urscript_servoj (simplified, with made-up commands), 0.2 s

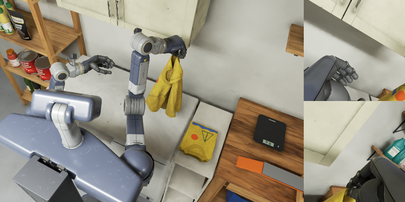R joints -30 96 6 70 -58 -104 10, 581 -143 540, 39 -22 -89, 77 -45 45, 0, tips 15 42 125, 22 52 126, 2 48 125, -13 47 121, -27 49 109. L joints 47 51 -27 122 63 -80 75, 484 154 396, 32 -88 -34, -95 -32 -7, 41, tips 15 -19 124, 21 -75 125, 4 -75 125, -13 -76 121, -28 -78 109. Torso joints 599. Base. Camera -224 -374 1211, 59 24 -77, 44 -90 5
right: servoj([-0.5165, 1.6766, 0.1032, 1.2198, -1.0102, -1.8153, 0.1751])
right: rq_move(255)
right: set_thumb([0.015, 0.042, 0.125])
right: set_index([0.022, 0.052, 0.126])
right: set_middle([0.002, 0.048, 0.125])
right: set_ring([-0.013, 0.047, 0.121])
right: set_little([-0.027, 0.049, 0.109])
left: servoj([0.8243, 0.8913, -0.4738, 2.1271, 1.1008, -1.3965, 1.3045])
left: rq_move(146)
left: set_thumb([0.015, -0.019, 0.124])
left: set_index([0.021, -0.075, 0.125])
left: set_middle([0.004, -0.075, 0.125])
left: set_ring([-0.013, -0.076, 0.121])
left: set_little([-0.028, -0.078, 0.109])
set_torso([0.599])
set_base([0.000, 0.000, 0.0000])

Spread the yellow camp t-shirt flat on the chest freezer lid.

right: servoj([-0.5104, 1.6807, 0.0972, 1.1849, -1.0297, -1.8176, 0.2078])
right: set_thumb([0.019, 0.074, 0.108])
right: set_index([0.019, 0.030, 0.116])
right: set_middle([0.005, 0.039, 0.120])
right: set_ring([-0.013, 0.048, 0.122])
left: servoj([0.8172, 0.8619, -0.4951, 2.1633, 1.0480, -1.4266, 1.3819])
left: rq_move(147)
